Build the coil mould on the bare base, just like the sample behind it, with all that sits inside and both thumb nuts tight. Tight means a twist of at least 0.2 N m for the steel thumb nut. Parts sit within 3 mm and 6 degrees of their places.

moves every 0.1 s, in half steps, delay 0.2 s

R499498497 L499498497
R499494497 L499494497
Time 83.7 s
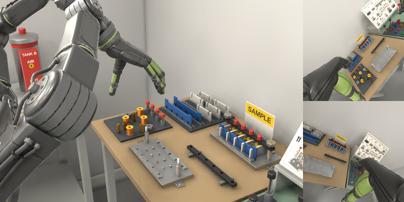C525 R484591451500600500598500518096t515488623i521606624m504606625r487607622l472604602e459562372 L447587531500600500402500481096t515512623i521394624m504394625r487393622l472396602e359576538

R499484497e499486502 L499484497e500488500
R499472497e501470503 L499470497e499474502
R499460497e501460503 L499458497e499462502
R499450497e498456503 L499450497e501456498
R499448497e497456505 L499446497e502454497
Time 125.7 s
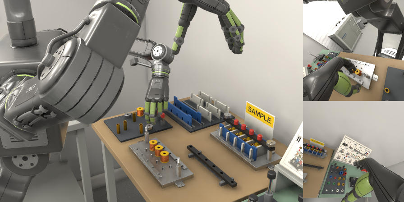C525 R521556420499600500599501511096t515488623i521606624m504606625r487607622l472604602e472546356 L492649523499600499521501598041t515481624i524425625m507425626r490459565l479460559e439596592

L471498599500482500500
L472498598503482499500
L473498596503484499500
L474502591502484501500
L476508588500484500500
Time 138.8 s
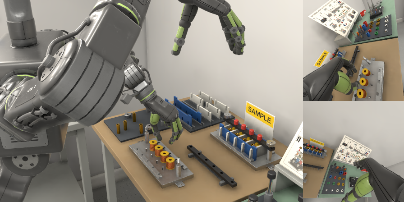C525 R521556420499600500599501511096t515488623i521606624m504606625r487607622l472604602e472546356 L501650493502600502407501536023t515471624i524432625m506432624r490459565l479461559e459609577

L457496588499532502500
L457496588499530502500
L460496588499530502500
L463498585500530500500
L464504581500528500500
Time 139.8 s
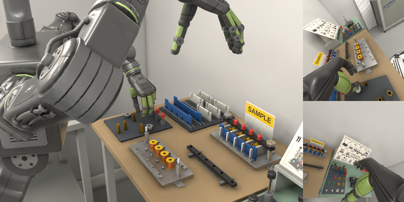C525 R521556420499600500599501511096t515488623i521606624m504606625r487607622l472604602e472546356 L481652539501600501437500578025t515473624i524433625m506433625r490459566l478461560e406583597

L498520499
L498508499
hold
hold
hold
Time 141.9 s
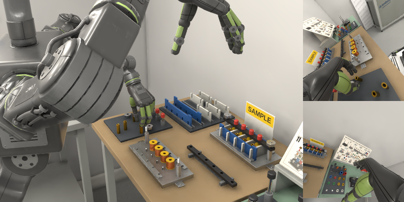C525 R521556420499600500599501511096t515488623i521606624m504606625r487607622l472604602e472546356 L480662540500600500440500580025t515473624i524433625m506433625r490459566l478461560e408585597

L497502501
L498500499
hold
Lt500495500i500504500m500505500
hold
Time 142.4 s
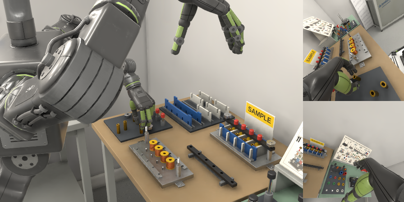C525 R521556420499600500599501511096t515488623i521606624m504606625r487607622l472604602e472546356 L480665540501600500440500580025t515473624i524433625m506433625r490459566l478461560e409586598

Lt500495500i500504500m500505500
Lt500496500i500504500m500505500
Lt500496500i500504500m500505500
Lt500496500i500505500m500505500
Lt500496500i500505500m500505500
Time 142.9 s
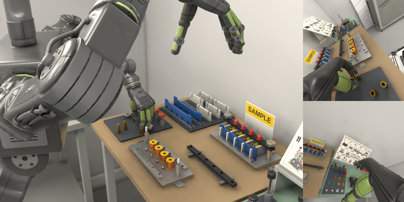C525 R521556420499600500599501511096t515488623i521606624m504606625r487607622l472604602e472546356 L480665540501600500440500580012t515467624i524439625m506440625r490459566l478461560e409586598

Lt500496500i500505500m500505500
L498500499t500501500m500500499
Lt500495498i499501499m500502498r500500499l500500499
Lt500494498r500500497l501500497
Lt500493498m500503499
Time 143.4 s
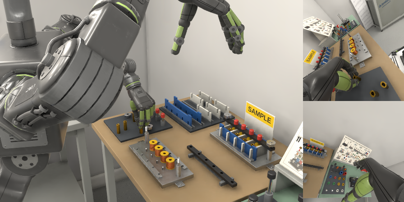C525 R521556420499600500599501511096t515488623i521606624m504606625r487607622l472604602e472546356 L480665540501600500440500580007t515466625i524444626m506444625r490459566l478461560e409586598

Li500502500r500500497l501500497
Lr500500497
Lt500495499i500503499l500499498
hold
hold
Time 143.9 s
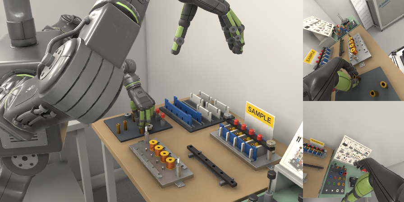C525 R521556420499600500599501511096t515488623i521606624m504606625r487607622l472604602e472546356 L480665540501600500440500580005t515464624i524443626m507444625r490460562l479461556e409586598

L497474498
L497448498
L499430497500502500500
L499424490500504500500
L504432465500510500500
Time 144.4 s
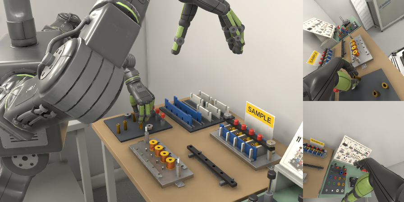C525 R521556420499600500599501511096t515488623i521606624m504606625r487607622l472604602e472546356 L480658540500600500440500580005t515464625i524444625m507444625r490459561l479460555e407584597

L510448436501518503500
L514466413501526503500
L517482405500528500500e596536494
L517494405500528500500
L515506411500526500500
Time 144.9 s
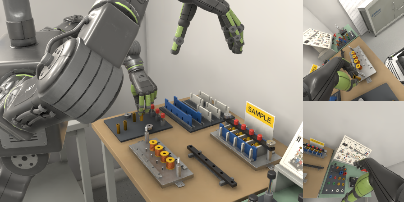C525 R521556420499600500599501511096t515488623i521606624m504606625r487607622l472604602e472546356 L482644528500600501451499587005t515464625i524444625m507444625r490459561l479460555e415587598

L510526432500520500500
L504544454500512500500
L499550478
L499546495498502499500
L499536502
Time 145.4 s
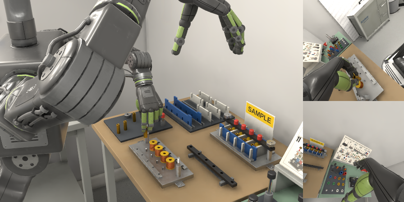C525 R521556420499600500599501511096t515488623i521606624m504606625r487607622l472604602e472546356 L486651506499600501470499595005t515464625i524444625m507444625r490459561l479460555e438597592

L497524501
L498510499
hold
hold
hold
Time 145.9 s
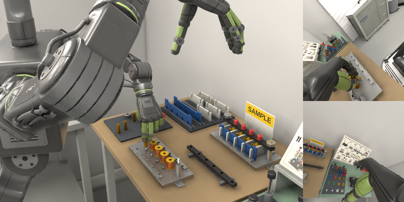C525 R521556420499600500599501511096t515488623i521606624m504606625r487607622l472604602e472546356 L486659506499600500471499596005t515464625i524444625m507444625r490459561l479460555e439600591

hold
hold
Lt501494498m499503499r499499499
L499498502
hold
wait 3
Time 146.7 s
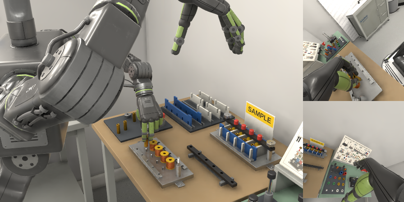C525 R521556420499600500599501511096t515488623i521606624m504606625r487607622l472604602e472546356 L486659507500600500471499596005t516463624i524444625m506444625r490459560l479460555e438600591

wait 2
L497500498499500497500
L496502500497500494500
L496502500497500494500
L497502501498500496500
L497504501
L498508499
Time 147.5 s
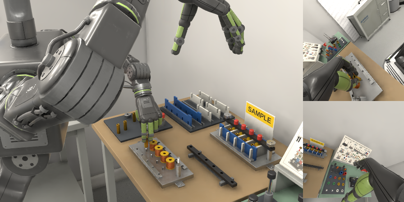C525 R521556420499600500599501511096t515488623i521606624m504606625r487607622l472604602e472546356 L486659507503600499471502596005t516463624i524444625m506444625r490459560l479460555e437600592

L498508499
L498510499t500496499
L497512501
L497514501
L498508499
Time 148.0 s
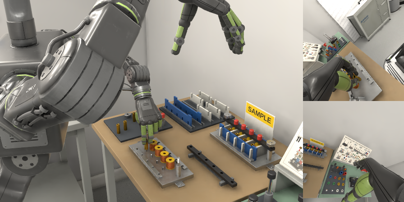C525 R521556420499600500599501511096t515488623i521606624m504606625r487607622l472604602e472546356 L486662507503600498471503596005t516463624i524444625m506444625r490459560l479460555e436601592

L498502499
hold
hold
hold
hold
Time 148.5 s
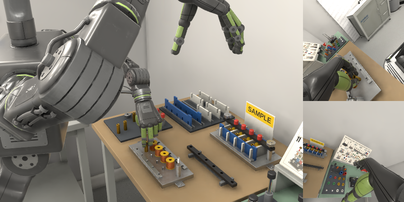C525 R521556420499600500599501511096t515488623i521606624m504606625r487607622l472604602e472546356 L486664507503600498471503596005t516464624i524444625m506444625r490459560l479460555e436602591

hold
Lt499498500i500501500m500502500
Lt500501500i500501500m500501500
Lt500502500i500498500m500498500
L500498500498498499500t500504500i500495500m500495500
Lt500506500i500492500m500491500r500500501l500500501
L498496499501500498500r500500502l500500502
L496478500t500503500m500497500
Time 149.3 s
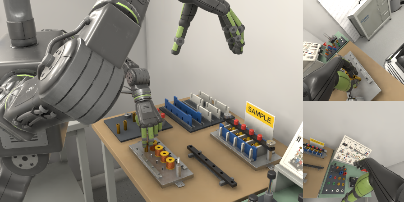C525 R521556420499600500599501511096t515488623i521606624m504606625r487607622l472604602e472546356 L486664507504600498470503595012t515467625i524440625m506441626r490459560l479460555e436602592

L492456505500502500500t500503500i499497500m500497500r500500502l500500502
L476450528502504501500r500500502
L456456551502508501500r500500502
L441468568501510503500i500499500r500500502l500500501
L436482576501512503500
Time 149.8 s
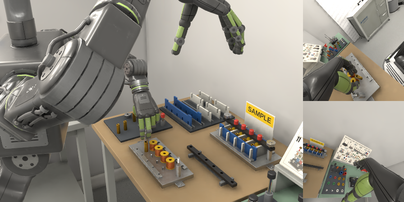C525 R521556420499600500599501511096t515488623i521606624m504606625r487607622l472604602e472546356 L484656509504600499471502596023t515472625i524434625m506434626r490459563l478460557e433598594

L435494578502512504500r500501501
L438500577502512504500r500501501l501501501
L443506569502512504500
L452512558502510501500
L465520544502506501500
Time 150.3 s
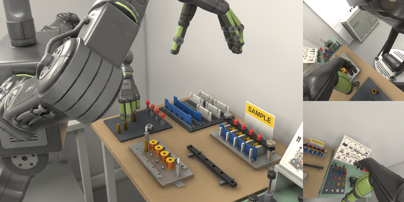C525 R521556420499600500599501511096t515488623i521606624m504606625r487607622l472604602e472546356 L466652532502600500483500598025t515473625i523433625m506433626r490460566l478460559e407584597

L475526530502504501500
L486524515
L495518504
L498510499
hold
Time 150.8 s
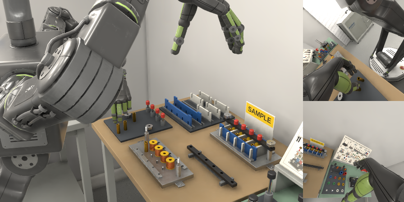C525 R521556420499600500599501511096t515488623i521606624m504606625r487607622l472604602e472546356 L458658541501600501487500599025t515473625i523433625m506433626r490460566l479461559e398578596

hold
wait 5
L498506499
L499514497499502502500
L499520497
L498520499
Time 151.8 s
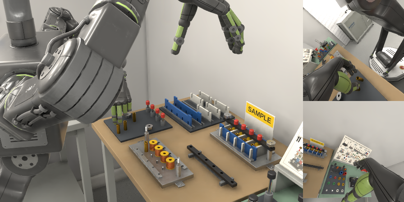C525 R521556420499600500599501511096t515488623i521606624m504606625r487607622l472604602e472546356 L458660541501600501487499599025t515473625i523433625m506433626r490460566l479461559e399578596

L498516499
L498510499
hold
hold
Lt500494500i500504500m500506500
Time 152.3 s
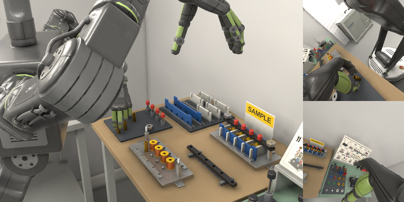C525 R521556420499600500599501511096t515488623i521606624m504606625r487607622l472604602e472546356 L458665541500600500488500599025t515473625i523433625m506433626r490460566l479461559e402580597

L498498499
L498500499t500494500i500505500m500506500
Lt500495500i500505500m500506500
Lt500495500i500505500m501506500
Lt500495500i500505500m501506500
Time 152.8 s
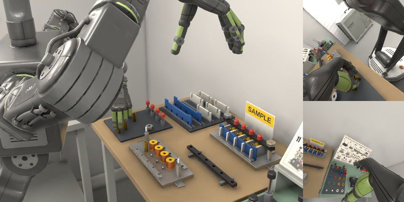C525 R521556420499600500599501511096t515488623i521606624m504606625r487607622l472604602e472546356 L458665541500600500488500599014t515467625i523437625m506439626r490460566l479461559e402580597

Lt499499499i500505500m500501499
Lt499498499i500502500m500503499
Lt500493498i500501499m499504498r500500499l500500499
Lr500500497l500500498
Ll500500497
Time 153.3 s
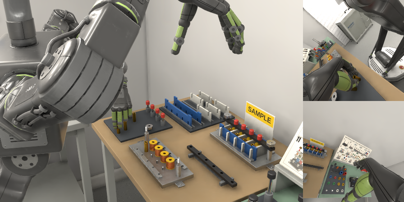C525 R521556420499600500599501511096t515488623i521606624m504606625r487607622l472604602e472546356 L458665541500600500488500599007t515465625i524443626m507444626r490460566l479461559e402580597

Li499502499r500500497
hold
hold
L499474497r500499498l501499499
L501452494
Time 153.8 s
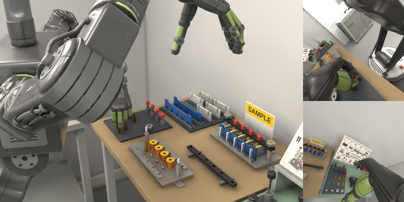C525 R521556420499600500599501511096t515488623i521606624m504606625r487607622l472604602e472546356 L458665541500600500488500599005t515463625i524442625m506444626r490460562l478461556e402580597

L515444474
L531446451
L547460433
L558476423
L561484417498500499500e603550496
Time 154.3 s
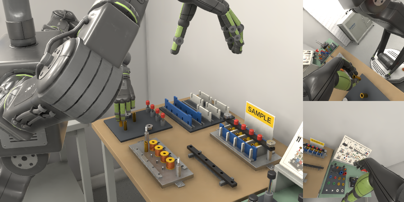C525 R521556420499600500599501511096t515488623i521606624m504606625r487607622l472604602e472546356 L464653534500600500488500599005t515463625i523442625m506444626r490459561l479460555e403581597

L562488416e611544485
L559492416498500499500e608540478
L556496417
L551502426498500499500
L545510436
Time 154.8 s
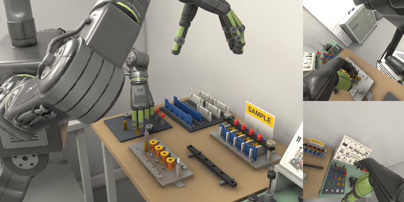C525 R521556420499600500599501511096t515488623i521606624m504606625r487607622l472604602e472546356 L479651513500600500488500599005t515463625i523442625m506444626r490459561l479460555e431594595

L531522456498500499500
L518530473
L506528490
L498520499
hold
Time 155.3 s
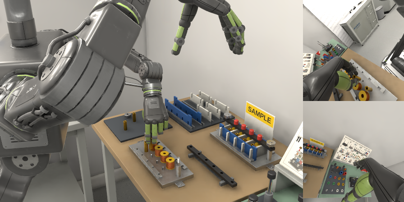C525 R521556420499600500599501511096t515488623i521606624m504606625r487607622l472604602e472546356 L491656498500600499488501599005t515463625i523442625m506444626r490459561l479460555e449602586

L497502501
hold
hold
hold
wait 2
L499502502500500496500
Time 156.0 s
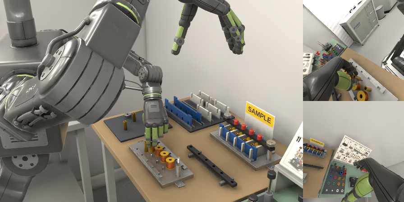C525 R521556420499600500599501511096t515488623i521606624m504606625r487607622l472604602e472546356 L490658498500600498488502599005t515463625i523442625m506444626r490459561l479460555e449604585

L499506502501500494500
L497506501
L497508501
L498508499
L498510499
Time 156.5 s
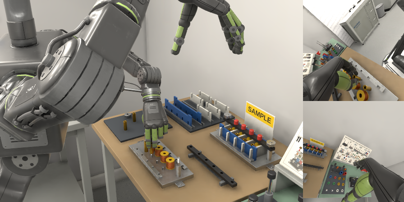C525 R521556420499600500599501511096t515488623i521606624m504606625r487607622l472604602e472546356 L491660498503600499489501599005t515463625i523442625m506444626r490459561l479460555e449604586

L498512499
L497514501
L499508502
hold
L498498499
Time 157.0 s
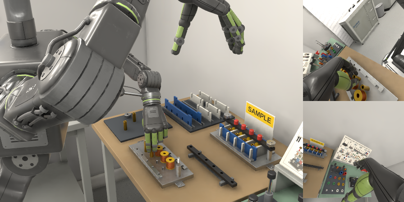C525 R521556420499600500599501511096t515488623i521606624m504606625r487607622l472604602e472546356 L490663498503600499489501599005t515463625i523442625m506444626r490459561l479460555e448606585

hold
hold
hold
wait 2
L497498501500502500500t500497499i500501500m500502499
Lt500499500i500501500m500501500
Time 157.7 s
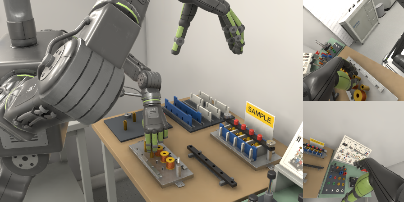C525 R521556420499600500599501511096t515488623i521606624m504606625r487607622l472604602e472546356 L490664498503600499489501599005t515463625i523442625m506444626r490459561l479460555e448606585

L500498500500500500500t500502500i500498500m500498500
L500498500500498500500t500504500i500496500m500496500
Lt500507500i500492500m500491500r500500501l500500501
L497494501i500494500m500493499r500500502l500501502
L497478501i500498500m500496499r500500503l500501503
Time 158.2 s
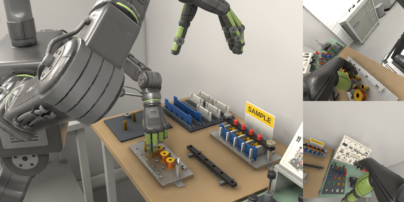C525 R521556420499600500599501511096t515488623i521606624m504606625r487607622l472604602e472546356 L491664498503600499489501599011t515466625i524439625m506441626r490459561l479460555e449606585

L496462502t500503499i500498500m500497499
L486450520r500500502l500500502
L474448540r500500502
L466460561t500501500
L458478575502500501500
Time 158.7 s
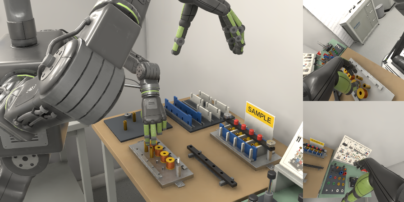C525 R521556420499600500599501511096t515488623i521606624m504606625r487607622l472604602e472546356 L489655501503600499488501599024t515473624i524434625m506433625r490459565l478461559e447603587

L455488580
L454494582501500503500
L456496583
L455498580
L456500578502500501500
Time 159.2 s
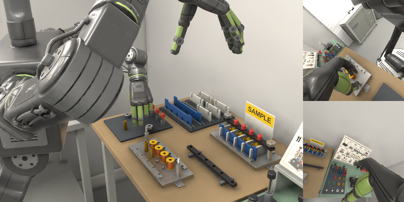C525 R521556420499600500599501511096t515488623i521606624m504606625r487607622l472604602e472546356 L479651520502600500488501599025t515473624i524433625m506433625r490459566l478460559e424592596

L460504576
L463512566501500503500
L470518554
L479526536502500501500
L489530519
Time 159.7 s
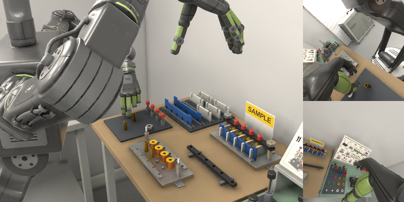C525 R521556420499600500599501511096t515488623i521606624m504606625r487607622l472604602e472546356 L466653543501600500488500599025t515473624i524433625m506433625r490459566l478460559e403581597

L496526507
L497518501
hold
L499500497
L499498497
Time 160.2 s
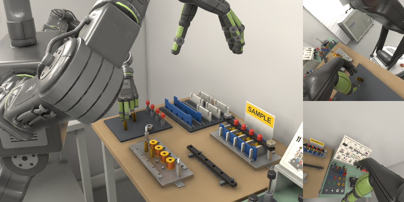C525 R521556420499600500599501511096t515488623i521606624m504606625r487607622l472604602e472546356 L464659547500600500488500599025t515473624i524433625m506433625r490459566l478460559e402580597

hold
hold
hold
hold
L498498496
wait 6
L498506499
L497516501
L497520501
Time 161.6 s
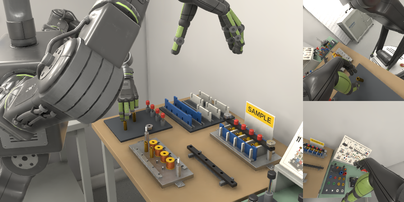C525 R521556420499600500599501511096t515488623i521606624m504606625r487607622l472604602e472546356 L464660547501600500488500599025t515473624i524433625m506433625r490459566l478460559e402580597

L500520500
L500514500
L498510499
hold
hold
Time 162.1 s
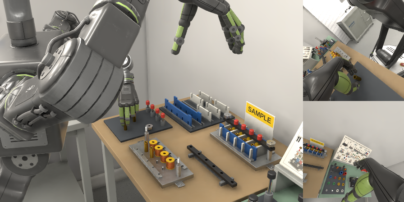C525 R521556420499600500599501511096t515488623i521606624m504606625r487607622l472604602e472546356 L464665547500600500488500599025t515473624i524433625m506433625r490459566l478460559e404582597

Lt500495500i500504500m500504500
hold
Li500505500m500504500
L498500499t500496500i500505500m500504500
Li500505500m500504500
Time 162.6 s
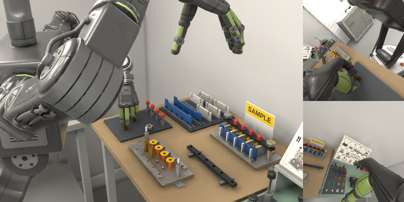C525 R521556420499600500599501511096t515488623i521606624m504606625r487607622l472604602e472546356 L464665547500600500488500599018t515469624i524437625m506436625r490459566l478460559e404582597

Lt500496500i500505500m500504500
Lt500496500i500505500m500504500
Lt500496500i500505500m500504500
Lt500501500i500501500m500504500
Lt500498499i499502499m500500499
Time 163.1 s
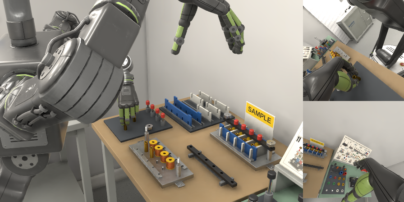C525 R521556420499600500599501511096t515488623i521606624m504606625r487607622l472604602e472546356 L464666547500600500488500599007t515465624i524444626m506442625r490459566l478460559e404582597

Lt500494498i499503499m500501499r500500499l501500499
Lm500500499r500500497l501500498
Lt501495499
Lm500502499r500500497l500500498
Ll500500498
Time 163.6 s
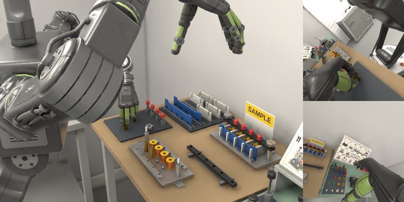C525 R521556420499600500599501511096t515488623i521606624m504606625r487607622l472604602e472546356 L464666547500600500488500599005t515464624i524445626m506443625r490459564l479460558e404582597

Lr500499498
hold
hold
L498474496
L500452493
